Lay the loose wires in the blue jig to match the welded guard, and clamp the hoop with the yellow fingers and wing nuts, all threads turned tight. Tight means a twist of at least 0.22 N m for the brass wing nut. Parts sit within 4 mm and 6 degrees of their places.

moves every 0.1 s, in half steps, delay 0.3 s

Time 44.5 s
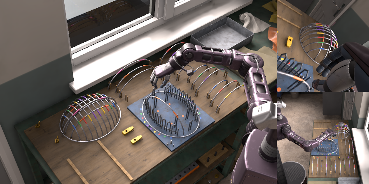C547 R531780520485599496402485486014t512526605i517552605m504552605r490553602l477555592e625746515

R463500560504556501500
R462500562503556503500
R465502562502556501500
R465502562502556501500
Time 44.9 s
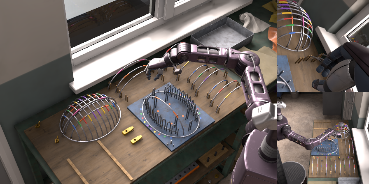C547 R524780533484599503404484525014t512526605i517552605m504552605r490553602l477555592e619744515

R466504557504554501500
R471512548504546501500
R480526533503532500500
R489526520503518500500
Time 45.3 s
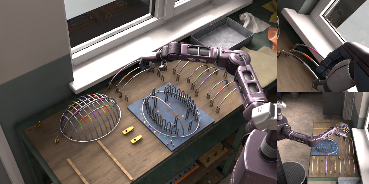C547 R517780546486599509421483558014t512526605i517552605m504552605r490553602l477555592e608742514

R496516507503508500500
hold
hold
hold
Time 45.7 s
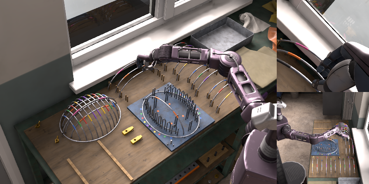C547 R514785551487598513431482570014t512526605i517552605m504552605r490553602l477555592e602743513

hold
R501516496
R501534496e500504500
R501542496e500508500
R500536497
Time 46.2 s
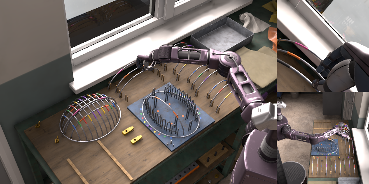C547 R514785551487598513431482570014t512526605i517552605m504552605r490553602l477555592e602744513

R501524496
R501508496499500502500
hold
hold
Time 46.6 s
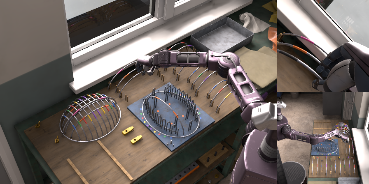C547 R514793551488598513431482570014t512526605i517552605m504552605r490553602l477555592e601745513

hold
hold
hold
R501496498
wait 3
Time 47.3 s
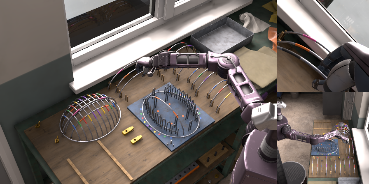C547 R514793550487598513431482570014t512526605i517552605m504552605r490553602l477555592e602745513

Rt500506500i500496500m500495500r500495500l500495500
hold
Rt500506500i500496500m500495500r500495500l500494500
Rt500506500i500495500m500495500r500495500l500494500
Rt500506500m500495500r500495500l500494500
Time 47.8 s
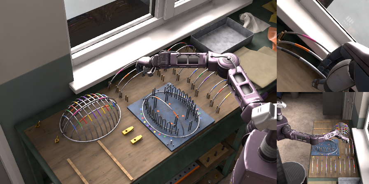C547 R514793551487598513431482570007t512530605i517549605m504549605r490549602l477551592e602745513

Ri500495500m500496500r500495500
Rt500504498i500498499m500499499r500494500l500496500
Rt501507497i500497498r500498499l500497500
R500496497m500500499r500498499
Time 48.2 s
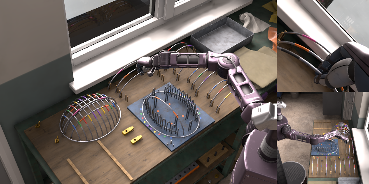C547 R514793551487598513431482570000t512535605i517545606m504543605r490544603l477544592e602745513

Rt501508498i500496499m500498500r500498499l500497500
Rt500506498r500498499
R503496497
hold
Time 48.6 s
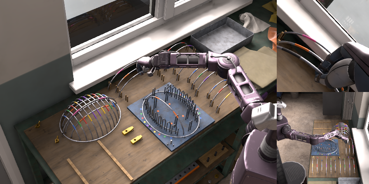C547 R514793551487598512431482570000t513536604i518545605m503543605r489542603l476541592e602745513

hold
R500484497
R500464497
R500446497
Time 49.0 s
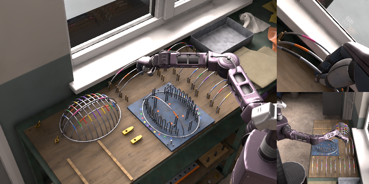C547 R514793550487598513431482570000t512536604i518544605m503542605r489542602l476540592e602745513

R503440497
R503452497t501507498
R503472497
hold
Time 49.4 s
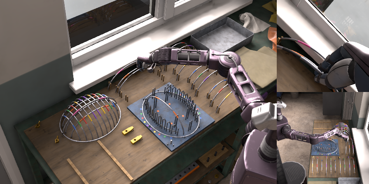C547 R514784550487598512431482570000t513536604i518545605m503542605r489542602l476540592e602743513

R500498497
hold
R500494497
R501476498
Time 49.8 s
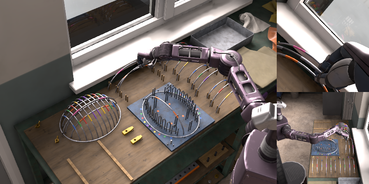C547 R514781550487598513431482570000t513536605i518545605m503542605r489542602l476540592e602742513

R504450495500498500500
R510422485500488500500
R519412474500476500500e530470501
R532436459502462501500
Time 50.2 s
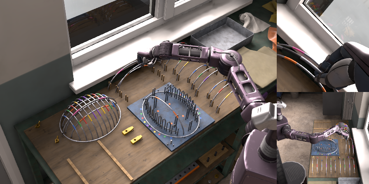C547 R514777550487598512431482570000t513536605i518545605m503542605r489542602l476540592e602740513

R540470448502450501500
R546494442500442500500
R546498442499440502500
R546498442499440502500
